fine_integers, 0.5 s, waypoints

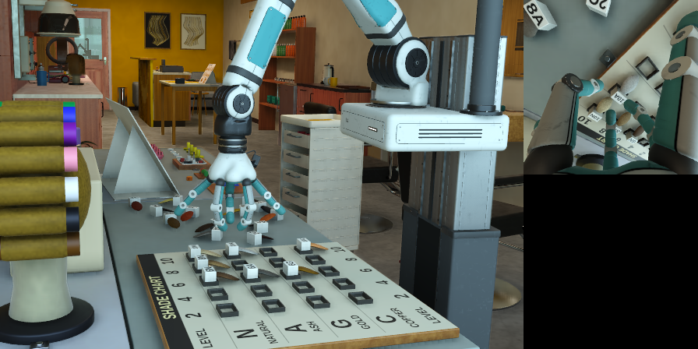R 483 160 85, 0 1 -100, 7 100 1, 46, tips 0 -31 147, 112 -37 130, 18 25 146, -18 25 147, -111 -36 130. Base. Camera 684 1479 433, -19 -96 -18, -98 19 2
48312,15955,8505,1097,31383,146,4560,0,-3098,14651,11226,-3659,12972,1779,2468,14618,-1810,2516,14679,-11133,-3594,13008,0,0,0

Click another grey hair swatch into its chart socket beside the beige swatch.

49251,689,6309,3478,31237,41,4641,0,-3106,14652,11304,-3677,12892,1757,2454,14610,-1842,2540,14692,-11275,-3670,12964,-4,-1,-1
